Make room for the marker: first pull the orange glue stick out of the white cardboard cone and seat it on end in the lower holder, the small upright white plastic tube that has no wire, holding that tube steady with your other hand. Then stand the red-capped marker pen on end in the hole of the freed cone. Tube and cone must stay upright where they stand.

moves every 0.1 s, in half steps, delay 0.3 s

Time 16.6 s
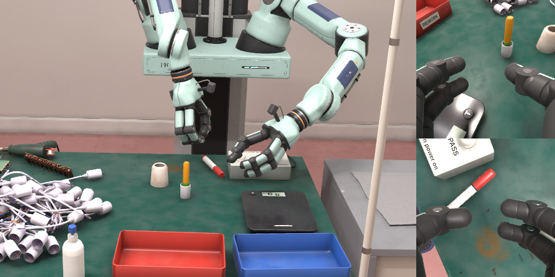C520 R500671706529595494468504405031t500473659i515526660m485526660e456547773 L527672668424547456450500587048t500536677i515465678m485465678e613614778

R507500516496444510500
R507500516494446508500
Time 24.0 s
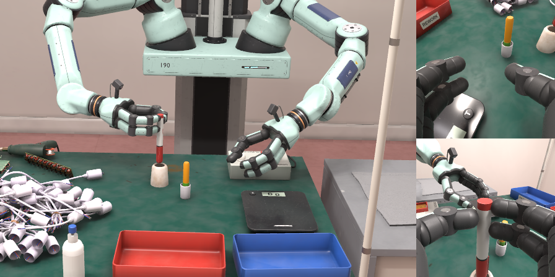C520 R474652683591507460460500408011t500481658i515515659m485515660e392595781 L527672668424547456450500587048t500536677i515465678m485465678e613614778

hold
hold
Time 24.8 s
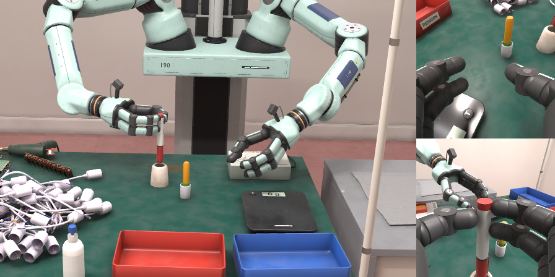C520 R474652683591507459459500409011t500481658i515515659m485515660e391595781 L527672668424547456450500587048t500536677i515465678m485465678e613614778

R500536500
R500540500
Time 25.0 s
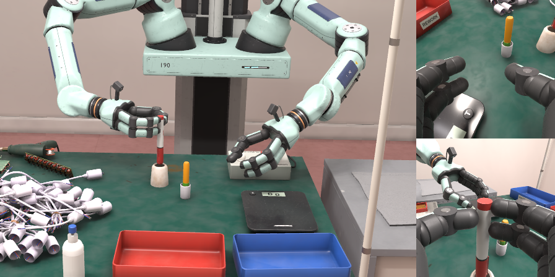C520 R474653683591507459459501409011t500481658i515515659m485514660e392597781 L527672668424547456450500587048t500536677i515465678m485465678e613614778

R500540500
R501534501
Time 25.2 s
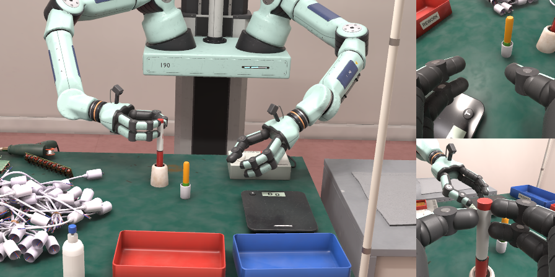C520 R474656683591507459459501409011t500481659i515515659m485514660e392599781 L527672668424547456450500587048t500536677i515465678m485465678e613614778

R500524500501500501500
R500516500
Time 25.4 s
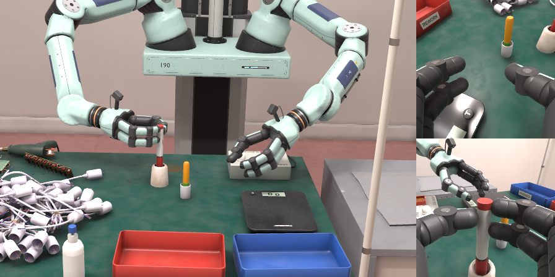C520 R474661683591507459459501409011t500481659i515515659m485514660e393603780 L527672668424547456450500587048t500536677i515465678m485465678e613614778

R500508500
hold
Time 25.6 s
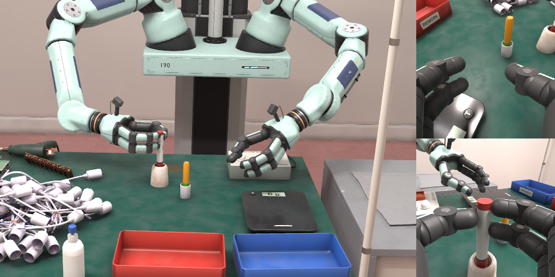C520 R474664683591506459459501409011t500481659i515515659m485514660e394606780 L527672668424547456450500587048t500536677i515465678m485465678e613614778

hold
Rt500503499i500498500m500498499
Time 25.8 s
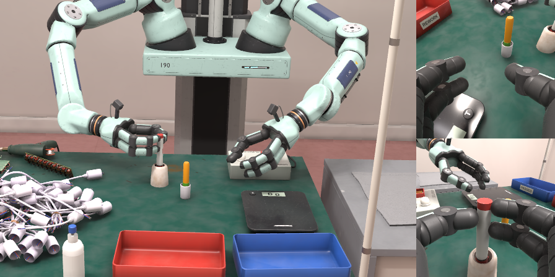C520 R474666683591507460459501409011t500481659i515515659m485514660e394607780 L527672668424547456450500587048t500536677i515465678m485465678e613614778

R500500500t500499500i500499500m500499500
Ri500501500m500501500
hold
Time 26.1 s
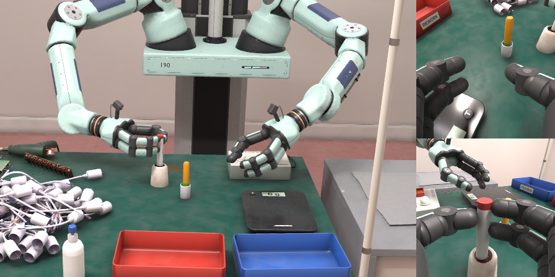C520 R474666683591507460459501409011t500481659i515515659m485514660e394607780 L527672668424547456450500587048t500536677i515465678m485465678e613614778

R501500501t500499500i500502500m500501500
Rm500502500
Rt500495500i500505500m500506500
R499498501t500493500i500509500m500510500
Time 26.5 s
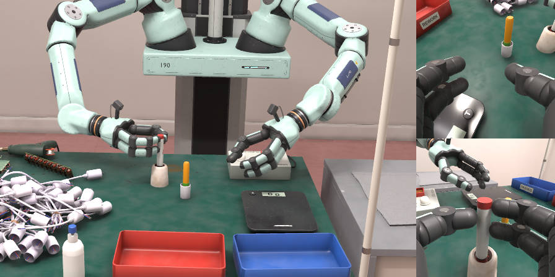C520 R474666683591507460459501409014t500479659i515516660m485515660e394607780 L527672668424547456450500587048t500536677i515465678m485465678e613614778

R494490503t500491500i500511500m500512500
R489480506t500490501i500512500m500512500
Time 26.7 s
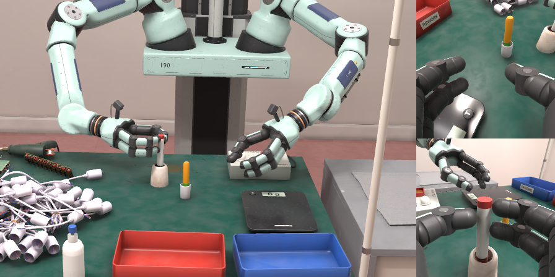C520 R474666683591507460459501409015t500479659i515517660m485516660e394607780 L527672668424547456450500587048t500536677i515465678m485465678e613614778

R477464508t500493501
R466450514
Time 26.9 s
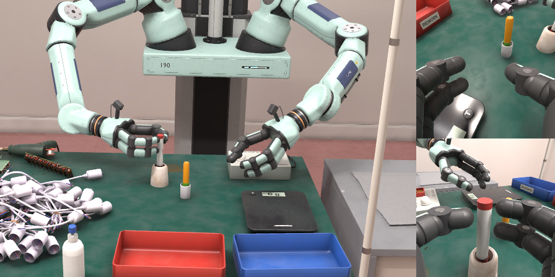C520 R474666684591507460459501409026t500474659i515522660m485523660e394607780 L527672668424547456450500587048t500536677i515465678m485465678e613614778

R456440521t500499499
R449440525
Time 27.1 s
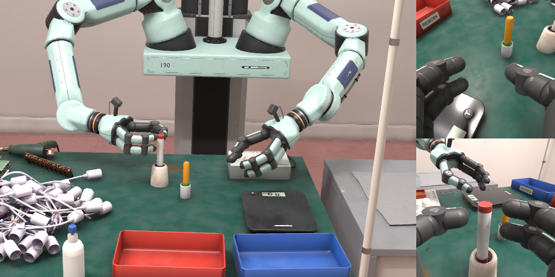C520 R472664684591507459459501409040t500468659i515529660m485530660e393605780 L527672668424547456450500587048t500536677i515465678m485465678e613614778

R442444526t500501499
R442450526
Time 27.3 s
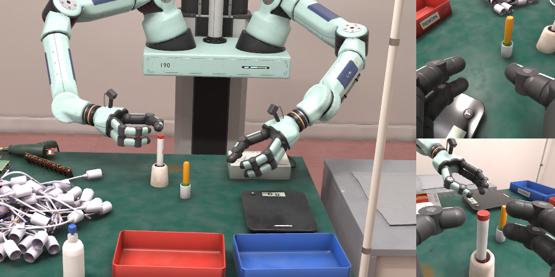C520 R468658686591507459459501409044t500465660i515532660m485532660e390600782 L527672668423547456450500587048t500536677i515465678m485465678e613614778

R453464521
R472478514
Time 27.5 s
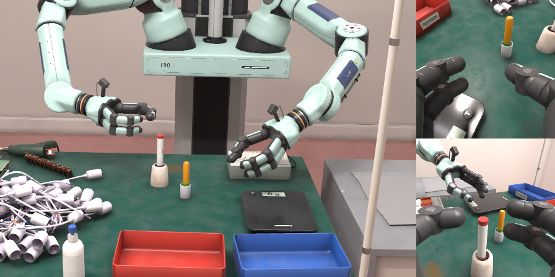C520 R462651689591508459459501409044t500465659i515532660m485533660e386594786 L527672668423547456450500587048t500536677i515465678m485465678e613614778

R487490507
hold
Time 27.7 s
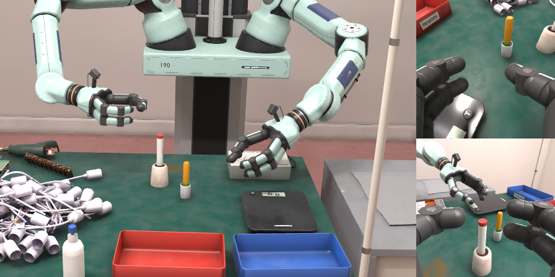C520 R457647691591508459459501409044t500466659i515532660m485533660e383589789 L527672668423547456450500587048t500536677i515465678m485465678e613614778

R500500500
hold
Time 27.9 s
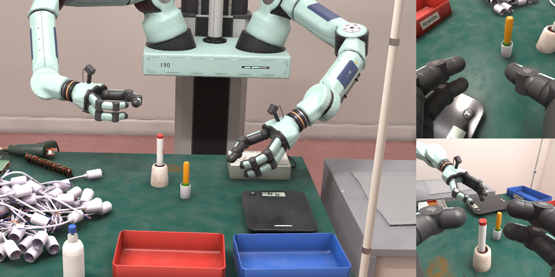C520 R454645692591508459459501409044t500466658i515532660m485533660e381587791 L527672668423547456450500587048t500536677i515465678m485465678e613614778

hold
hold
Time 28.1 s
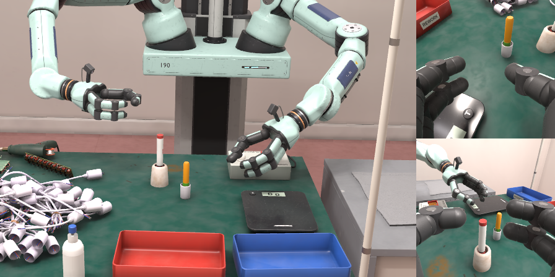C520 R453644692591507459459501409044t500466658i515532660m485533660e381586792 L527672668424547456450500587048t500536677i515465678m485465678e613614778

hold
hold
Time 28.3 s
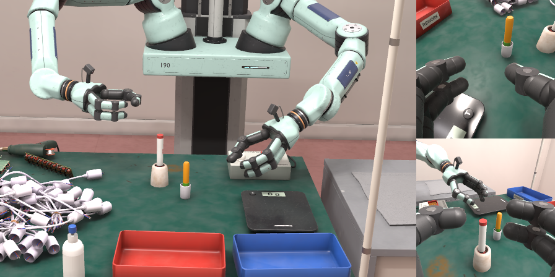C520 R453645692591507460459501409044t500466658i515532660m485533660e381587791 L527672668424547456450500587048t500536677i515465678m485465678e613614778

hold
hold
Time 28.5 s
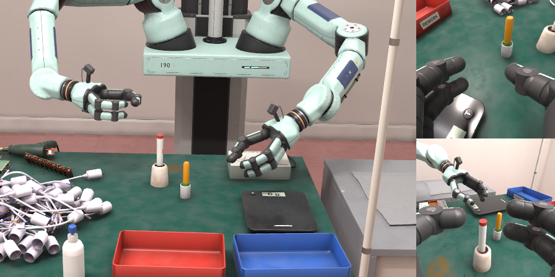C520 R453644692591507460459501409044t500466658i515532660m485533660e381587791 L527672668424547456450500587048t500536677i515465678m485465678e613614778

hold
hold
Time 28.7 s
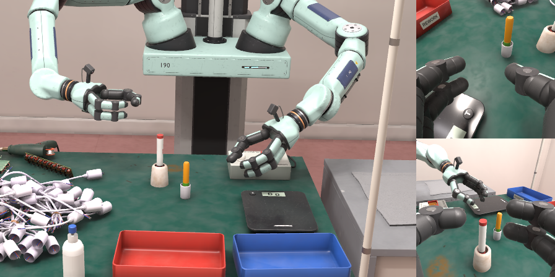C520 R453645692591507460459501409044t500466658i515532660m485533660e381587791 L527672668424547456450500587048t500536677i515465678m485465678e613614778

hold
hold
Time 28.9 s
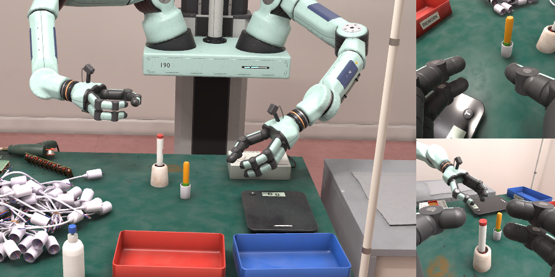C520 R453645692591507460459501409044t500466658i515532660m485533660e381587791 L527672668424547456450500587048t500536677i515465678m485465678e613614778

done
